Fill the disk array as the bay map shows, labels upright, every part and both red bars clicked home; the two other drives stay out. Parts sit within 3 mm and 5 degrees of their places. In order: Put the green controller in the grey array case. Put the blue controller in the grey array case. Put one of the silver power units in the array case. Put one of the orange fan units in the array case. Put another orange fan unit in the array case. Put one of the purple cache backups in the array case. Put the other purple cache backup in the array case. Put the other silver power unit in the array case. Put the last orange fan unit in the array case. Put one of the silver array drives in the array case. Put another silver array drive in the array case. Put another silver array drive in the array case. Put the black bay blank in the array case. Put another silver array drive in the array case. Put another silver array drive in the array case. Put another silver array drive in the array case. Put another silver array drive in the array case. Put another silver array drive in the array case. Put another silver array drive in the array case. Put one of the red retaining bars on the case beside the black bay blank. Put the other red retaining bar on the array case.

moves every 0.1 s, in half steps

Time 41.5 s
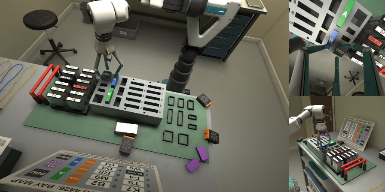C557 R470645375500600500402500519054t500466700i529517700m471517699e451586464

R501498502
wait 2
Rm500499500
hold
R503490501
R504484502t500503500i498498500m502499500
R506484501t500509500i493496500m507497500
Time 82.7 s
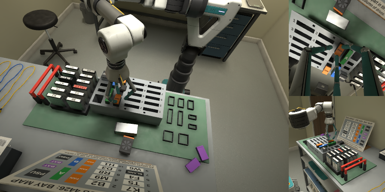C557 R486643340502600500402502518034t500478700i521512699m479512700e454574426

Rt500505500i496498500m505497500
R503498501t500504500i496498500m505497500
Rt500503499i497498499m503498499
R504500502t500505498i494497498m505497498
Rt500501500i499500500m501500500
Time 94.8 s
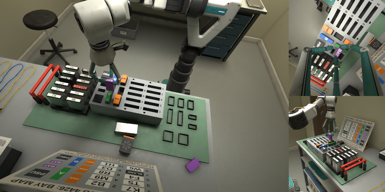C557 R473628352505599514485514402033t500479698i521510699m478510699e453574430

R411520551509508503500
R443530533
R472530519
R488522508
R498512504
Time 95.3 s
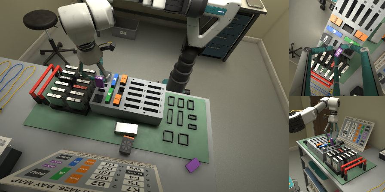C557 R463634358504598517482517403033t500479698i521510699m478510699e451577436

hold
R504502502
hold
hold
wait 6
R501504502
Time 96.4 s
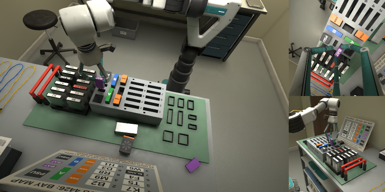C557 R463635358504598517482517403033t500479698i521510699m478510699e451577436

R501512502
R501518502
R502520503
R502518503
R502516503
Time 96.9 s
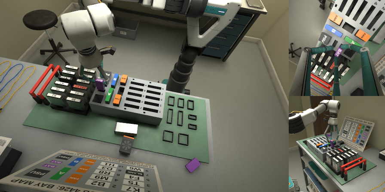C557 R463638358504598517482517403033t500479698i521510699m478510699e451578437

R504514502499500498500
R503512501
R503514501
R503516501
R502516499
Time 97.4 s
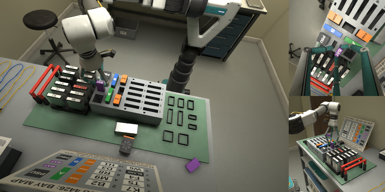C557 R463642358505599517483517403033t500479698i521510699m478510699e451579437

R502516499
R502510499
hold
hold
R503498501
hold
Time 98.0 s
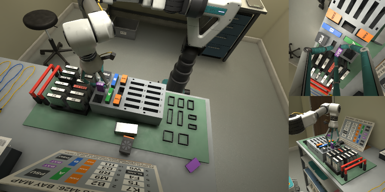C557 R463644357504599517483517403033t500479698i521510699m478510699e451579437

hold
hold
R504506502
R504516502
R504528502
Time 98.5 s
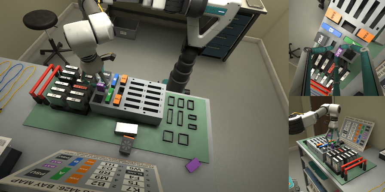C557 R463646357504599517483517403033t500479698i521510699m478510699e451580437

R501532502
R501524502t500498500i496500499m504501499
R501514502t500495501i500503500m500503500
Rt500493501i503504500m498504500
Rm497504501
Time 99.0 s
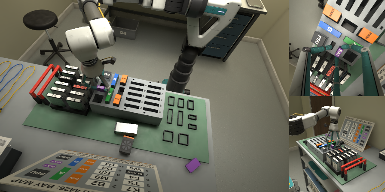C557 R463650357504599517483517403040t500474699i523513699m477513699e451581437

Ri502503500
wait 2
R504494502
R504484502
R503472501i500500501
R503462501
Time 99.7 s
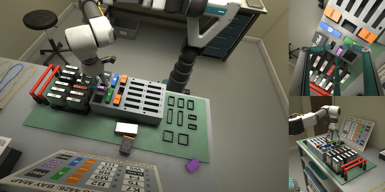C557 R463648357505599516483517403044t500472699i525515700m475515700e451581437

R503458501t500502500i498498500m503498500
R502468503497500502500t500508500i493496499m508495499
R503480505492500503500t500511500i489493499m511493499
R505490508482500505500t500511500i490494500m511494500
R507494510476500506500t500501500i498499500m502499500
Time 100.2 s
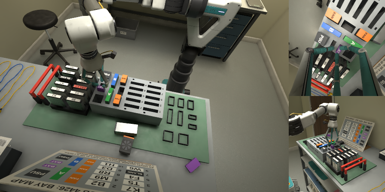C557 R463643357503599511482511402019t500484699i514508699m487508699e451580439

R507494510476500506500t500505498i495497498m506497498
R505496508480500506500t500503500i497498500m502499500
Rt500505499i495497499m505497499
R504502502t500502500i496498499m504497499
Rt500498501i501501501m499500501
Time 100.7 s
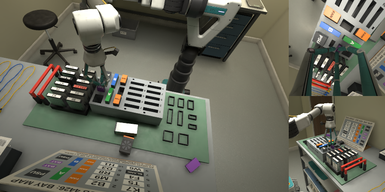C557 R463643358500600501482501402008t500488698i509505698m492505698e450582447

R504504502t500502500i497498500m503498500
R503506501t500499501i502501502m497502502
R503510501t500502499i497498499m503499499
R501514502t500499501i502501501m497502501
R501520502
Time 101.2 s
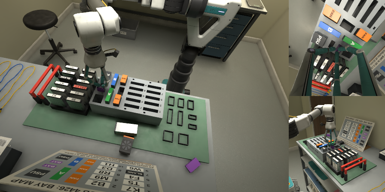C557 R463645357500600500482500402008t500488699i509505699m492505699e450582448

R502522503
R502526503i503502501
R501526502500500500500i504503502m497503502
Rm496504503
Ri505505503
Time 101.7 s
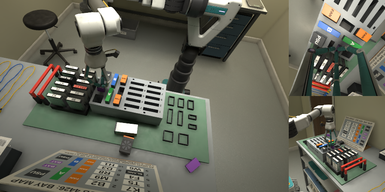C557 R463646357499600499482499402008t500487700i508503697m491503697e450582448

R501524504i505506504m495505504
Ri506506504m495506504
Ri506507505m494507505
R501522504t500497500i510509505m491509505
R501510504i511510505m490510505
R502498503i512511505m488511505
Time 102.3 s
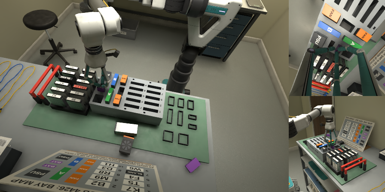C557 R463646357499600499482499402011t500485700i509505697m491505698e450583448

R501488502i513511505m487510505
R503478498t500498500i515511505m485510505
R508468495t500493500i518511503m482511503
R520460487500494500500t500488500i518510500m482511500e500484478
R548462467501476502500t500485500i508502498m492503498e504478455
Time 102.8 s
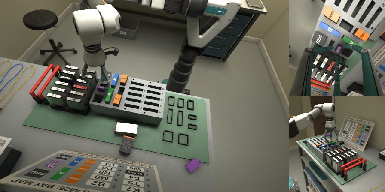C557 R464642357500600500483500402049t500477700i529519702m471519703e450582447

R574472445501458504500i500498497m500498497e507474426
R597486425502442506500i495496498m504495498e513476403
R608492413502432506500i497497499m503497499e519474390
R615496409502426503500e528474382
R616496407502424503500
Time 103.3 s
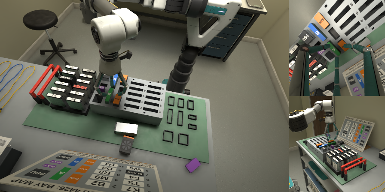C557 R480639343497600501519501402054t500467700i529517700m471517700e453576429

R615498406502424503500
R615498406503426505500i499500500
R615498406503426505500
R618498406503426505500e566486381
R618498406503424505500e574488383
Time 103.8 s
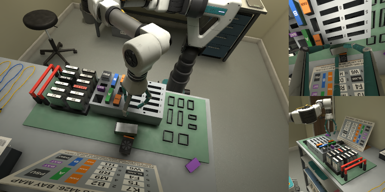C557 R501639324493600501564505423053t500467700i528516700m471517700e463573404

R618498406503424505500e584486383
R618498406506424506500
R618498406506426506500
R616498407506426506500
R616498407506426506500
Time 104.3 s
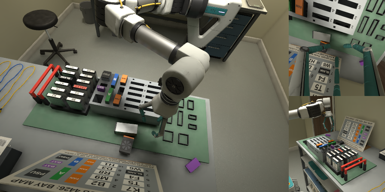C557 R523639305489599501593510464053t500467700i528516700m471517700e481570381

R616498407508426505500e622498409
R616498407508424505500
R616498407508424505500
R616500407508424505500
R615502406509424506500
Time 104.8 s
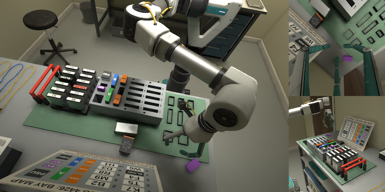C557 R545639286486599501598514514053t500467700i528516700m471516700e507571364

R613510410510424505500
R600534423508434505500
R581560438507448503500
R553592461502466503500e601558479
R528614477e562562488
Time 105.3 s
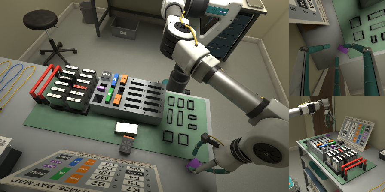C557 R563647271483599501584513553053t500467700i528516700m471516700e537577355

R512612492
R503596498
R501566502
R502542503
R502520503500500500500
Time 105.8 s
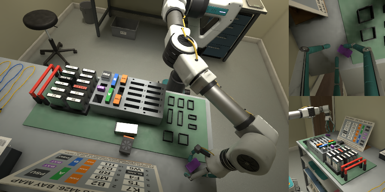C557 R564665270483598500582514556053t500467700i528516700m471516700e540586354

hold
hold
hold
hold
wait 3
R502496506
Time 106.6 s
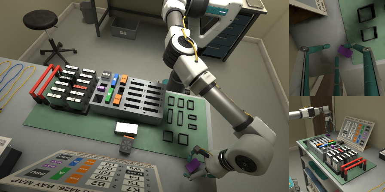C557 R564666270483598501582514556053t500467700i528516700m471516700e540587354

hold
hold
hold
hold
R502500503501500497500
R501504504503500493500
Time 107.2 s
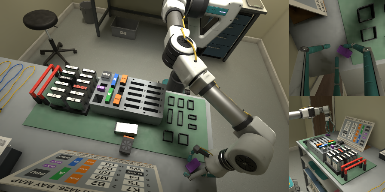C557 R564666270483599501582514556053t500467700i528516700m471516700e540587355

R499508506507498488500
R499512506509498485500
R499512506511498483500
R501514504509498485500
R501526504
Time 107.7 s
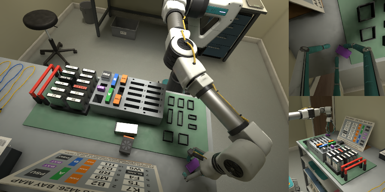C557 R564669271493600506582502557053t500467700i528516700m471516700e541589354

R502540506
R502540506502500499500
R501532504t500504500i497498500m503498500
R501518504t500509500i492496500m508496500
R502510503t500502499i498499499m502499499
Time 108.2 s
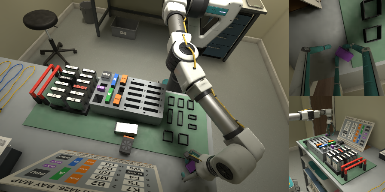C557 R564675271494600508582500557042t500473700i524514700m476514700e544593355

Rt500503499i496498499m504498499
Rt500503500i498499500m502499500
R502498506t500504500i497498500m503498500
R502498506t500504500i497498500m503498500
Rt500501500i498499500m502499500
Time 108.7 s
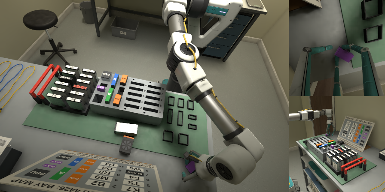C557 R564676271494600508582500557037t500476699i522512699m477512699e545594355

Ri498499499m503499499
hold
hold
R502494506501500497500t500501500
R502488506
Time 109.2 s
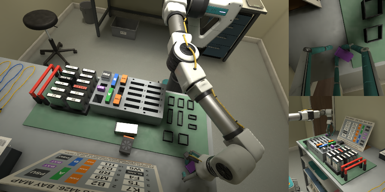C557 R564676271495600508582500557036t500477699i522512699m478512699e545594355

R500476507502500492500
R500466507502500489500
R500456507502500484500
R500452507502500482500
R500450507504502481500
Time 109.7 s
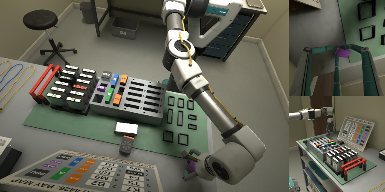C557 R565669271503600509582492557036t500477699i522512699m478512699e540591355

R500450507504502481500
R500450507504502481500
R501454509504500483500e493478500
R503464508503500486500e501480502
R503474508
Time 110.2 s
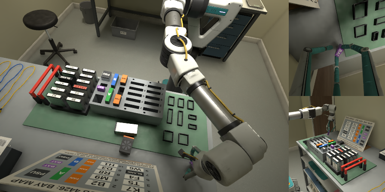C557 R565661272515598512580481556036t500477699i522512699m478512699e537587355

R502482506501500494500
hold
hold
hold
hold
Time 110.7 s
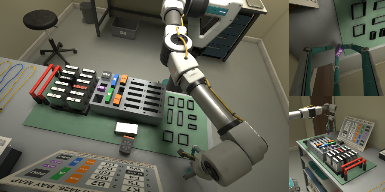C557 R565660272517598512580479556036t500477699i522512699m478512699e537586355

hold
hold
hold
R503498508
hold
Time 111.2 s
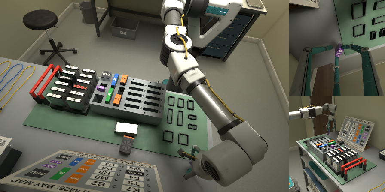C557 R566660272517598512580480556036t500477699i522512699m478512699e537586355

hold
hold
hold
hold
hold
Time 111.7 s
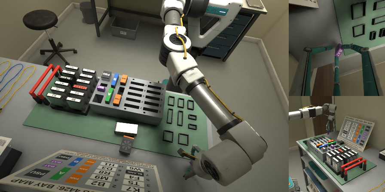C557 R566660272517598512580480556036t500477699i522512699m478512699e536586355

R502484503t500501499i496498499m504498499
R502468503t500502499i494498499m505498499
R503436505t500503499i493497499m507497499
R500408507
R493382514
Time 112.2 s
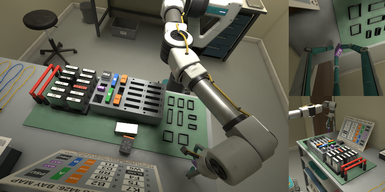C557 R566653272517598512580480556032t500480698i522510699m478510699e536582355

R482370524500504500500
R462376544502520503500e413438521
R441392563504540507500e376442533
R420422583507560510500e347452547
R407450596508570512500
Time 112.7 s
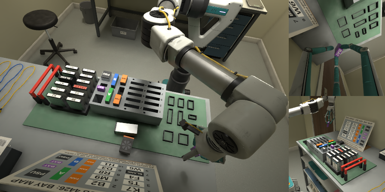C557 R556630281515598510591482538032t500480698i522510699m478510699e518571360

R400474603510574512500
R397488605510574512500
R397492605509574511500
R397496605508574512500
R397496605508574512500e386492593
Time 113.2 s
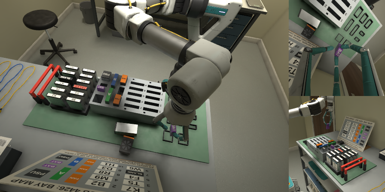C557 R537628299512599508599488494032t500480698i522510699m478510699e488568375

R397496605507572510500e394490598
R397496603507572510500e405490603
R397498603507572510500
R396498604505574511500
R396496604505574511500
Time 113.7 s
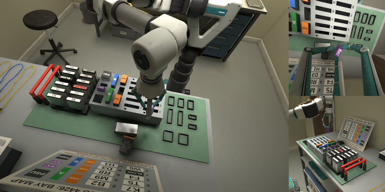C557 R514628321509599506582497443032t500480698i522510699m478510699e469567396

R396496604504574509500
R397496603504572509500
R397498603503572508500e443516618
R396498604503572508500
R396496604501572509500
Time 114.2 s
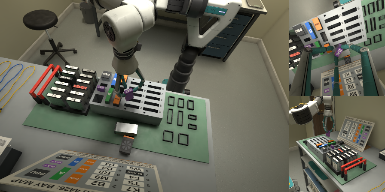C557 R493628340506600504546501411032t500480698i522510699m478510699e457570419

R397498605501574509500
R397498603501574509500
R399498602501572509500
R401500598500570507500
R410508589500564507500
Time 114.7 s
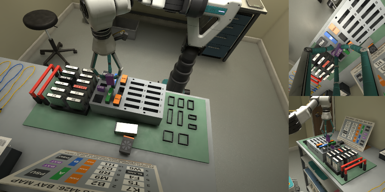C557 R473628360502600502499502400032t500480698i522510699m478510699e451576443

R432520568501548504500
R457530544
R480530525
R495522510
R501512504
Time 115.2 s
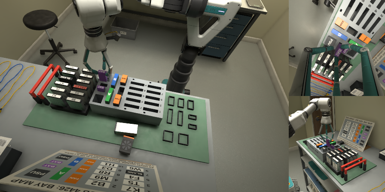C557 R465634367501600502482502402032t500480698i522510699m478510699e450581454

hold
R503502501
hold
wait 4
R503496501
R503496498
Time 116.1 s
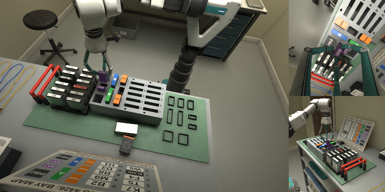C557 R465634367501600502482502402032t500480698i522510699m478510699e450581454

hold
hold
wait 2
R503504501
R502510499499500503500
R501518497
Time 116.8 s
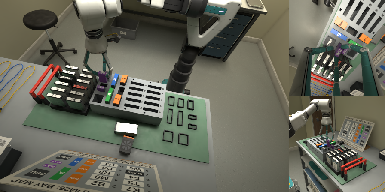C557 R465635366501600502482502402032t500480698i522510699m478510699e450581453

R499518496
R501518497
R501514497
R502512499
R503512501
